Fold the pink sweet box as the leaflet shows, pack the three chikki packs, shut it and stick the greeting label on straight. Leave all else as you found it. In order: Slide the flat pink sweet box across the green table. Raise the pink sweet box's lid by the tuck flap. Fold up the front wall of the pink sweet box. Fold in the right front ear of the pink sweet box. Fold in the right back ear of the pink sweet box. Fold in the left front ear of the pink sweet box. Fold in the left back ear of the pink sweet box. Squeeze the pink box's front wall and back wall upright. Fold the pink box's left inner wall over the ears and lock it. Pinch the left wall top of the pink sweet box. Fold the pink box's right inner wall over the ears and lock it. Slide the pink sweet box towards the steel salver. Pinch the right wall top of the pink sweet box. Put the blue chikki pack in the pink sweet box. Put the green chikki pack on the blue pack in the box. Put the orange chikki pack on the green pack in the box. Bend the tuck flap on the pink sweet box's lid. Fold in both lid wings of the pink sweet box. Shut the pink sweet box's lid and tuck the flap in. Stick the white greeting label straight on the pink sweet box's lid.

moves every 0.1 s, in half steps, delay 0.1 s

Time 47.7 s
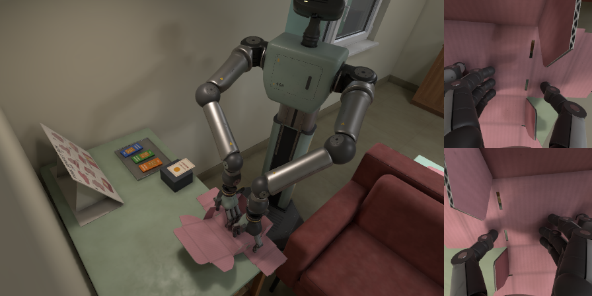C541 R518754434494600496564501423074t500454645i523556645m500546646r477547647e495641491 L542755403495600495563499422079t500549645i523453645m500452646r477452646e606643423

R495408502496500498500i500495501m500502500r500501500
R494402504493494495500e458436521 L501516503494498499500i500498502
R481430520482476492500 Li500497502
R463464534470458489500
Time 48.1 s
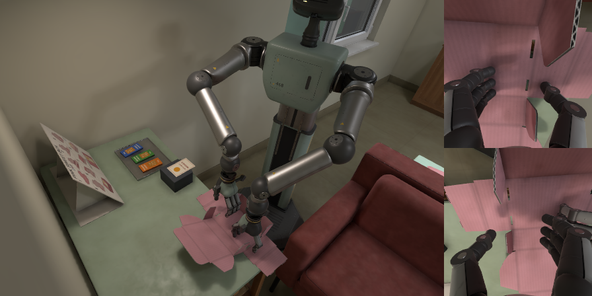C541 R516737435497600491566495425079t500451645i523548647m500548646r477548647e487631495 L542755403495600497563500422079t500549645i523454645m500453646r477452646e606643423

R452490545462448488500 L499516502i500497503m500499501
R452500547458444486500
R454506546460444487500
R457508540462448488500 Li500496503
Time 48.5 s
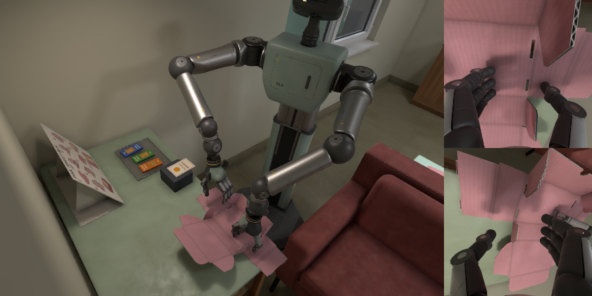C541 R507735444514593467588472460079t500451645i523548647m500548646r477548647e466628519 L542755403495600497563500422079t500549645i523454646m500453647r477452646e606643423

R470506524475468492500 L502518501i500495503
R491502507490488498500 Li500494503
hold
Li500493502m500500499
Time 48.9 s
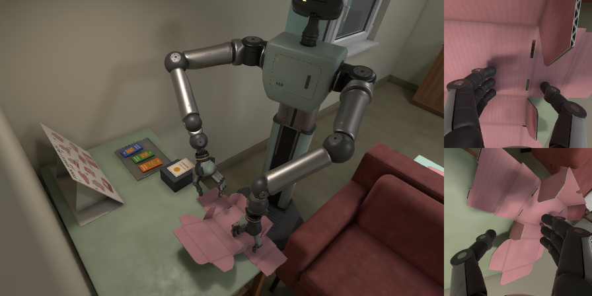C541 R502735448526586457592464483079t500451645i523548647m500548646r477548647e459631536 L542755403495600497563501422080t500549645i523454647m500452647r477452646e606643423

Li500493501
Li500493501
Rt500495501i500508500m500507500r500508500 Li500493501
Rt500499502i500510499m500510499r500511499
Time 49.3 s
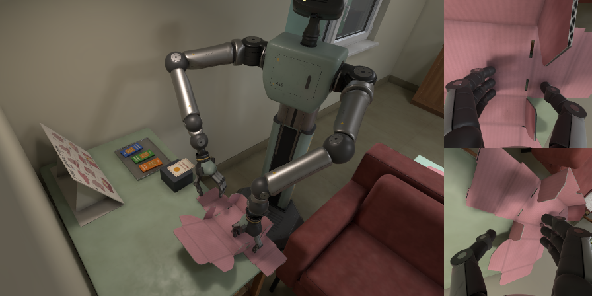C541 R503736448526587457592464483079t500451645i523548647m500548646r477548647e459631536 L543755402495600497563501422079t500549645i523453647m500452646r477452646e606643423

Rt500499502i500513498m500513498r500513498 Li500492501
R500500500t500498502i500513498m500513498r500513498
Rt500496501i500513497m500513497r500513497
Rt500495501i500513497m500513497r500513497
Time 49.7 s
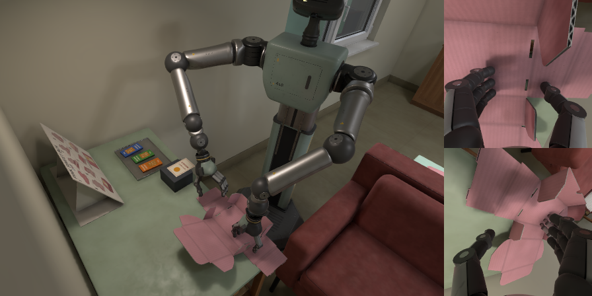C541 R503736448526587457592464483097t500448647i523563645m500563645r477563645e459631536 L543755402495600497563501422080t500549645i523453646m500452646r477452646e606643423

Rt500494500i500513496m500512496r500513496 Li500492501
Rt500494500i500512496m500511496r500512495 Li500492502
Rt500494500i500510496m500509497r500510496
Rt500493499i500508497r500508497 Li500491502
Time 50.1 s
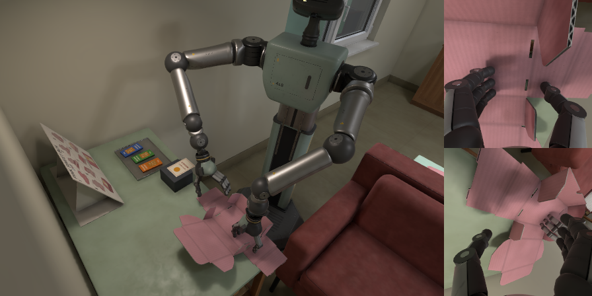C541 R503736448526587457592464483117t500442648i523578641m500577641r477578641e459631536 L543755402495600497563501422080t500549645i523453646m500452646r477452646e606643423

Rt500492499i500506498m500505499
Rt500490498i500505498m500505498r500505498
Rt500490498i500505498m500505498r500505498
R508502497491486496500t500487496i500506498m500506498r500506498
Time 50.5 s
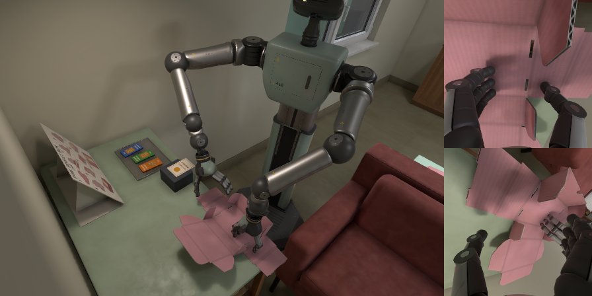C541 R503736448526587457592464483126t500433647i523585638m500584639r477585638e459631536 L543755402495600497563501422080t500549645i523453647m500452646r477452646e606643423

R519506491473462491500t500488496i500505498r500505498e498514510 Li500490501
R525510487461446485500i500505498m500505499r500505498
R529508484454440485500i500505497m500505498r500505497
R523516482458444486500i500505497m500505497r500505497
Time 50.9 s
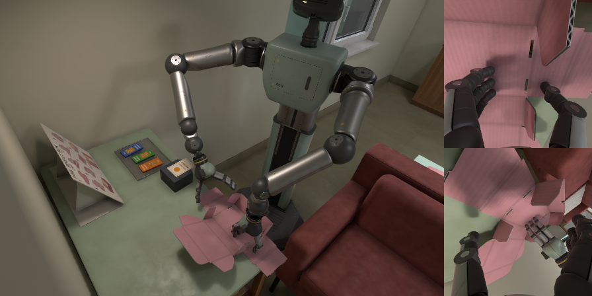C541 R507737446546574451588457518126t500420643i523592636m500590637r477592636e459634538 L543755402495600497563501422080t500549645i523452647m500452646r477452646e606643422

R514528478464450489500i500505497m500506496r500505497 Li500490501
R500540474473466491500i500504498m500505497r500504498
R486548472489486495500i500504498m500504498r500504498
R490540472i500504497m500504498r500504497 Li500490501
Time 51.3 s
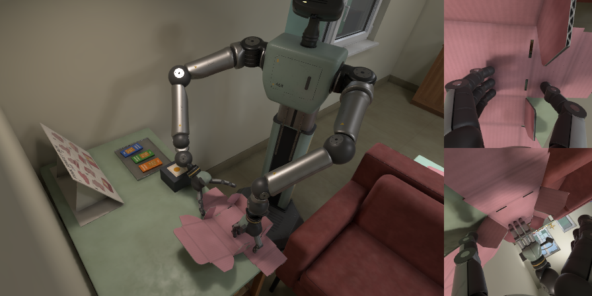C541 R509743441566559454574459554126t500419642i523598632m500597633r477598632e463644532 L543755402495600497563501422080t500549645i523452646m500452646r477452646e606643422

R508522471500500500500i500505496m500504497r500505496
R524504475499500502500m500505496
R526492485497498503500
R524482499495494502500 Li500490501
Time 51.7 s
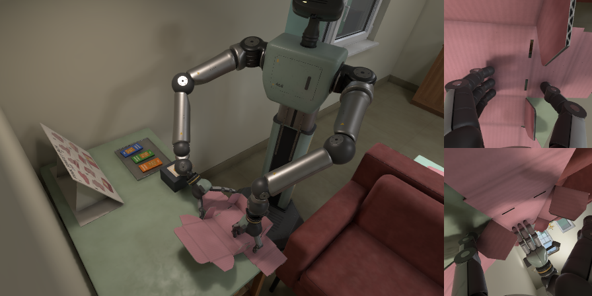C541 R511747435567559454573460555126t500419642i523603628m500602629r477603628e467650526 L543755402495600497563501422080t500549645i523452646m500452646r477452646e606643422

R522480516490486502500
R521484527483480504500
R524494530479476508500
R520508528475478518500 Li500489501
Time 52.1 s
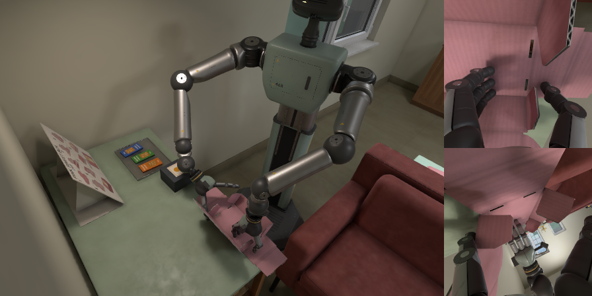C541 R515744439570557456568467565126t500418641i523604628m500603628r477604628e466648528 L543755402495600497563501422080t500549645i523452647m500452646r477452646e606643422

R517520522468482528500
R513532516466486540500e497508516
R509538510463492550500e498520525
R512538503467504547500e501526522
